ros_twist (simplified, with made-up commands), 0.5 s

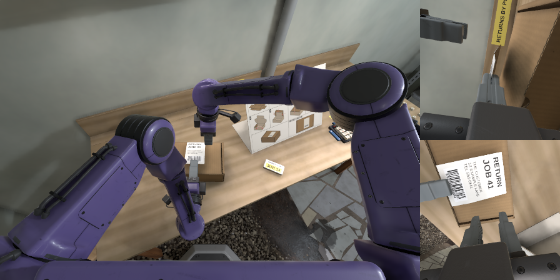R 519 4 943, 0 0 -100, 100 -1 0, 28. L 446 59 878, 100 -1 -2, -2 0 -100, 0. Base. Head 0 55. Camera 121 -2 1497, 58 0 -82, 0 -100 0

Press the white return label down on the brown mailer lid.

right_twist: {linear: {x: 0.000, y: 0.086, z: -0.141}, angular: {x: 0.00, y: 0.00, z: 0.00}}
right_gripper: {position: 0.028}
left_twist: {linear: {x: 0.004, y: 0.001, z: -0.029}, angular: {x: 0.00, y: 0.61, z: 0.00}}
left_gripper: {position: 0.000}
cmd_vel: {linear: {x: 0.000, y: 0.000}, angular: {z: 0.000}}
head: {pan: 0.00, tilt: 0.00}
